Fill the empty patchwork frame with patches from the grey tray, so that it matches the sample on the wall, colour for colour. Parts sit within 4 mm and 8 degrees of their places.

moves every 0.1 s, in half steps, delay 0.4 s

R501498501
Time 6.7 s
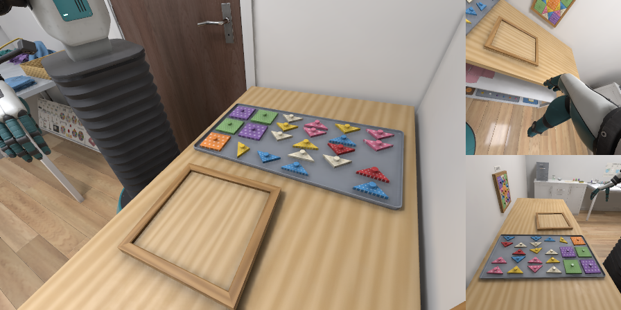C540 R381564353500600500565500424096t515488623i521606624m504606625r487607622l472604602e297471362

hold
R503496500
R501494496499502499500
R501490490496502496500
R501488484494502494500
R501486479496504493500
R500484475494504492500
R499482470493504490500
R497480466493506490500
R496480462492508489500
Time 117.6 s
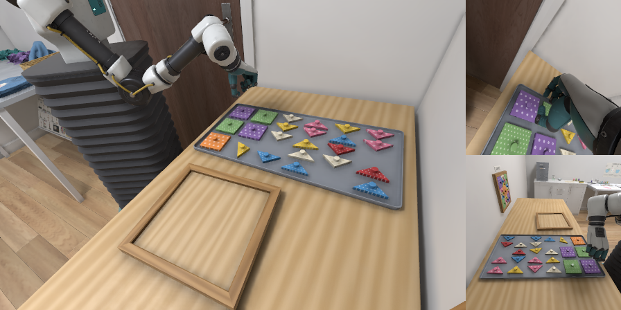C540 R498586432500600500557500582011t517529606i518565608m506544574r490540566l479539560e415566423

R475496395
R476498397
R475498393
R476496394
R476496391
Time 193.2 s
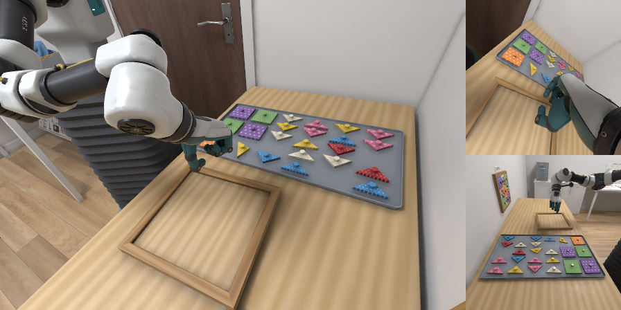C540 R479578338500600500557500582011t517529606i518565608m506544574r490540566l479539560e395531348

R511498559
R517498588
R518498600
R521502609
R521502609
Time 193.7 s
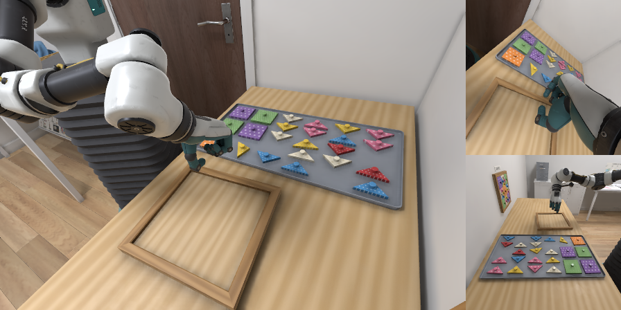C540 R479578340500600500557500582011t517529606i518565608m506544574r490540566l479539560e394531348

R521504606
R521506609
R521508609
R521510609
R520512607
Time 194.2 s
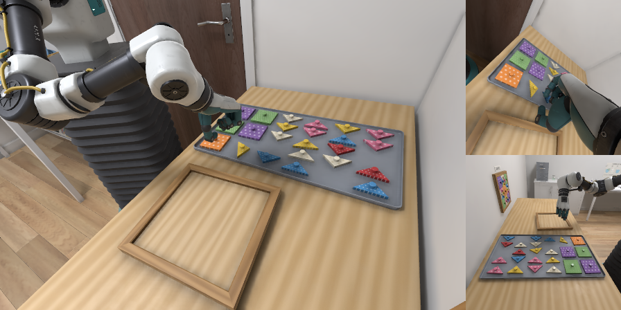C540 R485579366500600500557500582011t517529606i518565608m506544574r490540566l479539560e395541355

R520514607
R520518607
R520520605
R520524605
R518528603
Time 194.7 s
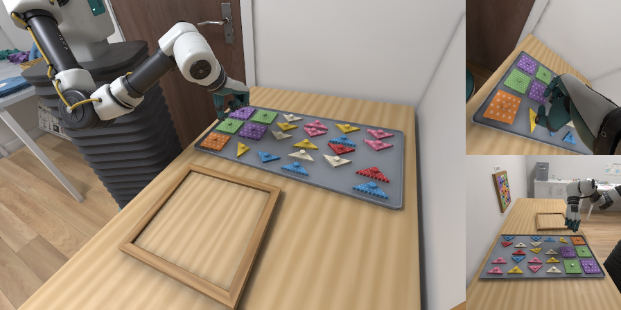C540 R490582392500600500557500582011t517529606i518565608m506544574r490540566l479539560e403558375

R520534602
R518540598
R514546582
R510546561
R506544540
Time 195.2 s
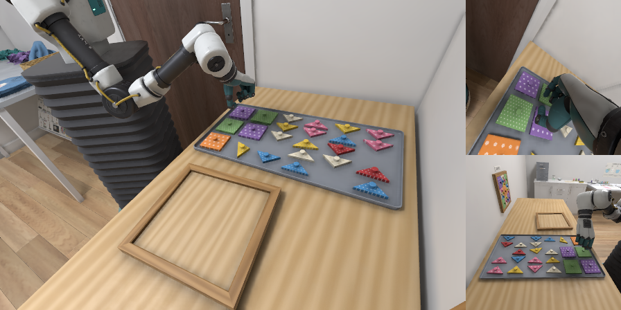C540 R496589418500600500557500582011t517529606i518565608m506544574r490540566l479539560e411567405

R501534521
R500520508
hold
R499498501
hold
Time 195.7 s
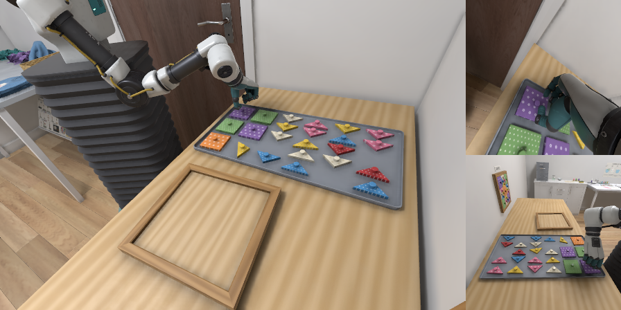C540 R499601435500600500557500582011t517529606i518565608m506544574r490540566l479539560e412567425

hold
R499492501
R499486501
R499466501
R499444501
R499430496
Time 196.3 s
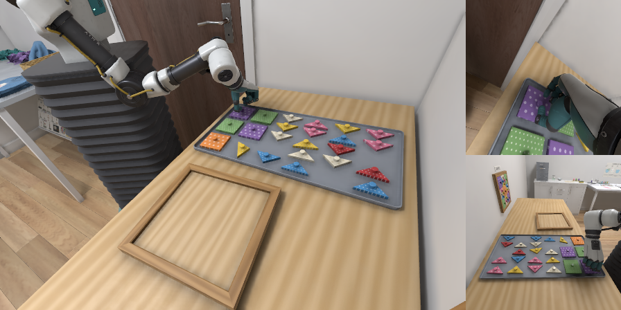C540 R499603435500600500557500582011t517529606i518565608m506544574r490540566l479539560e411567425

R494424486
R490422465
R486424441
R482442417
R477462401
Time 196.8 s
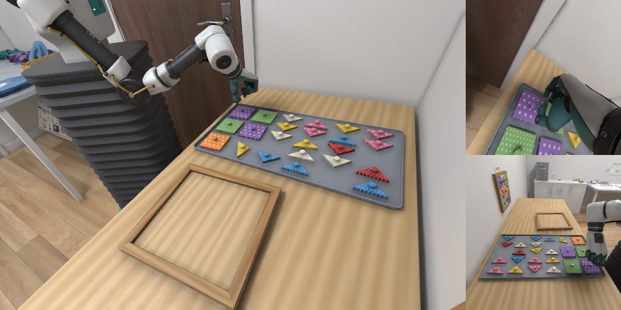C540 R499592434500600500557500582011t517529606i518565608m506544574r490540566l479539560e413566426

R475482395
R476492394
R476496394
R476498394
R476498394
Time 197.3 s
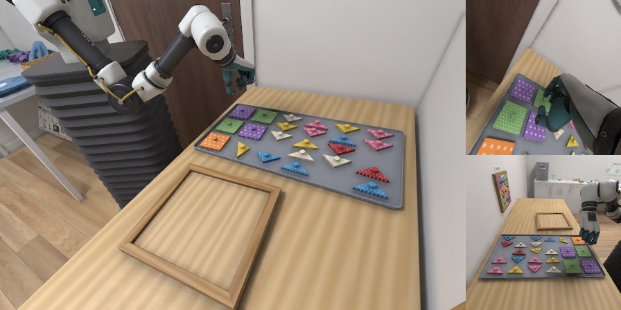C540 R495578416500600500557500582011t517529606i518565608m506544574r490540566l479539560e414565407

R476496391
R475496393
R475496393
R476498391
R477498393
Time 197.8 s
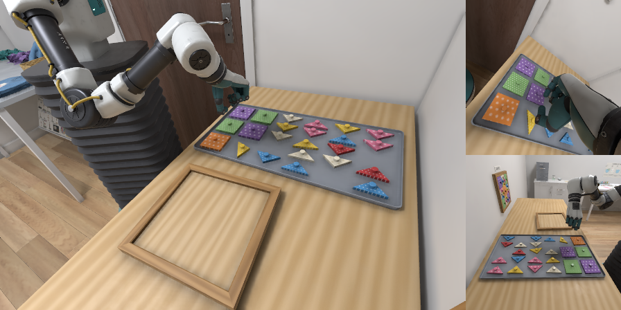C540 R489578388500600500557500582011t517529606i518565608m506544574r490540566l479539560e405557375

R476496394
R476496394
R477496407
R482496419
R484496439
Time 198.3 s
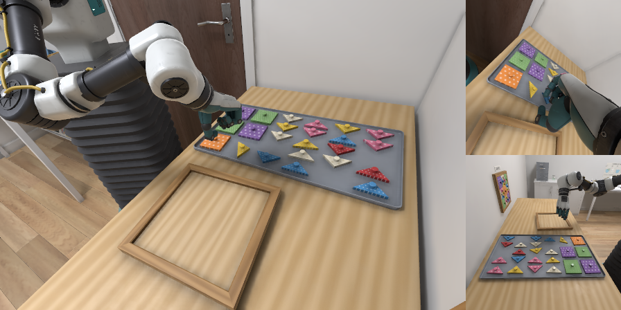C540 R484578360500600500557500582011t517529606i518565608m506544574r490540566l479539560e395541355

R489496458
R493496479
hold
hold
hold
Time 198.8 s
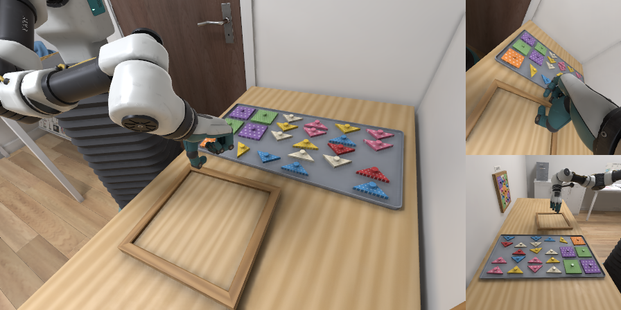C540 R479578339500600500557500582011t517529606i518565608m506544574r490540566l479539560e394532348

R504498530
R510498558
R516498586
R518498598
R520502607
R521502609
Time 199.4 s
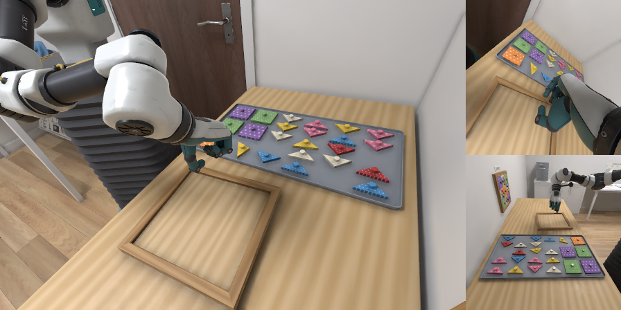C540 R479578339500600500557500582011t517529606i518565608m506544574r490540566l479539560e395531348

R521504609
R521506606
R521508609
R520510607
R520512610
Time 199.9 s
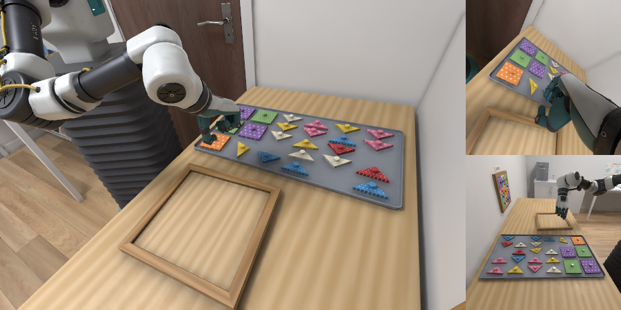C540 R484579363500600500557500582011t517529606i518565608m506544574r490540566l479539560e395541355

R520514607
R521516606
R521520606
R521524603
R518530603
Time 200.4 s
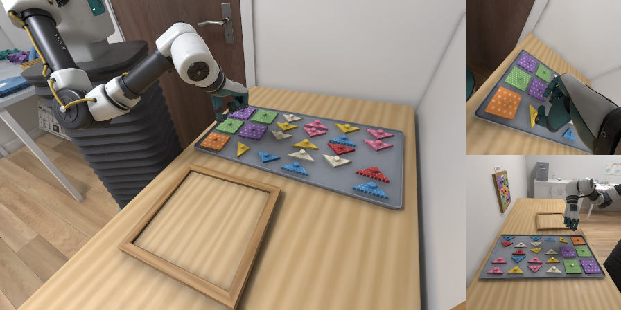C540 R490582390500600500557500582011t517529606i518565608m506544574r490540566l479539560e403558375

R517534602
R517540596
R514544582
R511546562
R506544540
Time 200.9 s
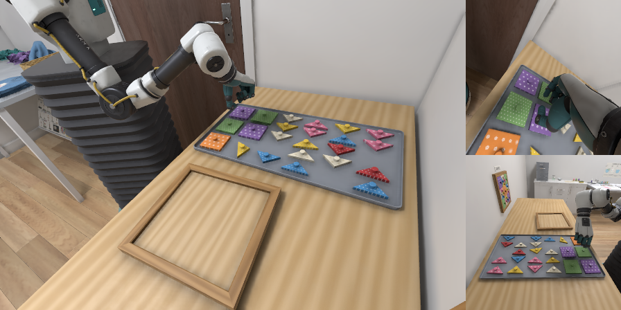C540 R495588416500600500557500582011t517529606i518565608m506544574r490540566l479539560e411567406

R501536521
R500520508
hold
hold
hold
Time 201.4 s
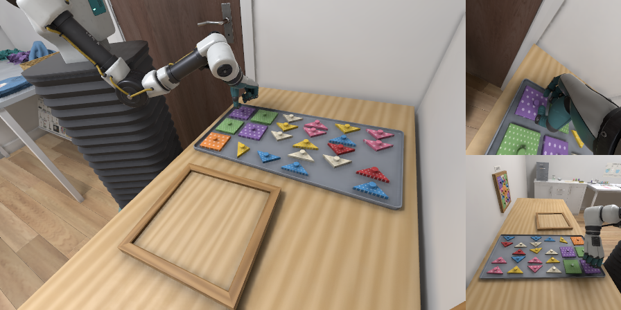C540 R499600434500600500557500582011t517529606i518565608m506544574r490540566l479539560e412567425

R499494501
R499488501
R499466501
R497442500
R496428496
R494426486
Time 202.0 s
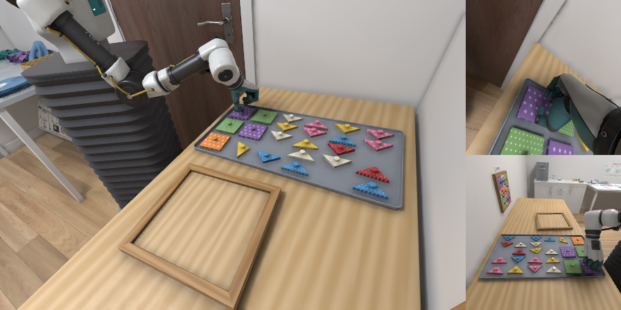C540 R499603435500600500557500582011t517529606i518565608m506544574r490540566l479539560e411567425

R492422463
R487422439
R482440417
R477462404
R475484395
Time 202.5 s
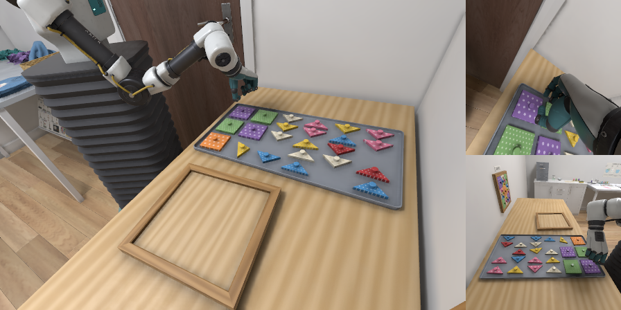C540 R499590434500600500557500582011t517529606i518565608m506544574r490540566l479539560e414566425

R476492394
R475498393
R476496394
R475498393
R476496391
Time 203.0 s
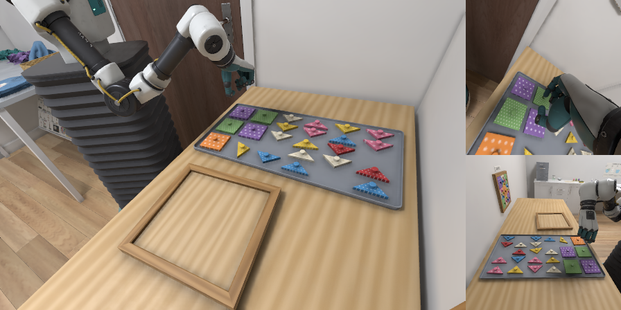C540 R495578413500600500557500582011t517529606i518565608m506544574r490540566l479539560e413564401

R476498391
R476496394
R476496394
R476496394
R476498394
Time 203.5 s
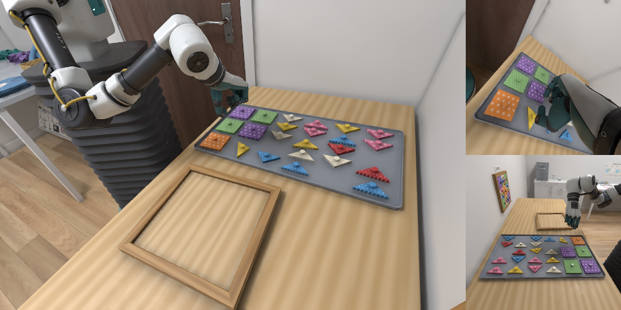C540 R489578385500600500557500582011t517529606i518565608m506544574r490540566l479539560e402554370

R476496397
R477496404
R482496419
R484496439
R489496458
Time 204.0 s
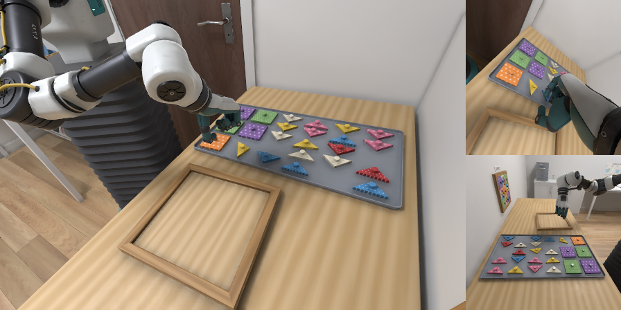C540 R483578358500600500557500582011t517529606i518565608m506544574r490540566l479539560e394538352

R493496479
R497498494
hold
hold
hold
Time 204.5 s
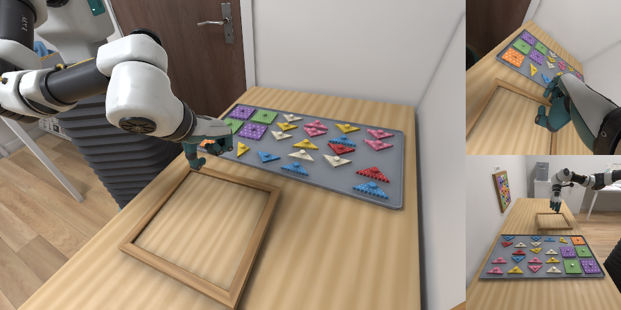C540 R479578338500600500557500582011t517529606i518565608m506544574r490540566l479539560e394531348

R504496530
R510496558
R516498586
R518498600
R520502607
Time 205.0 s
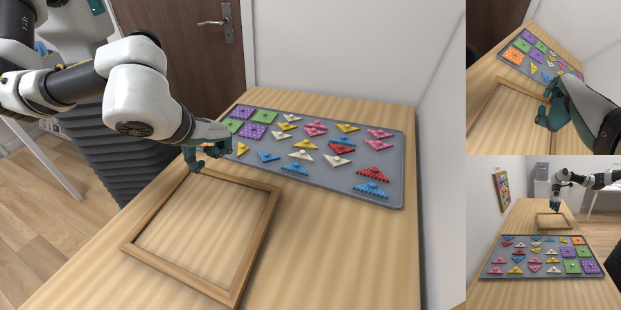C540 R479578337500600500557500582011t517529606i518565608m506544574r490540566l479539560e395531348

R521502609
R521504606
R521506606
R520508607
R520510610
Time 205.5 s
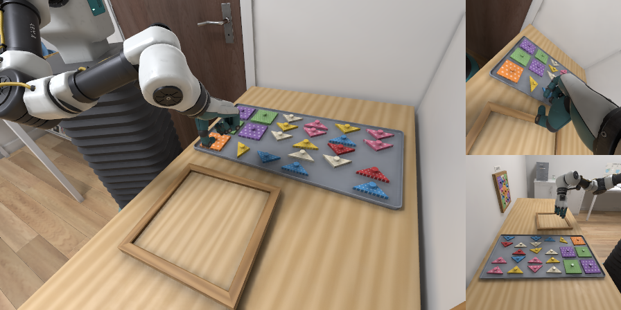C540 R484579360500600500557500582011t517529606i518565608m506544574r490540566l479539560e394538352

R521512609
R521514609
R520518607
R520520605
R520524605
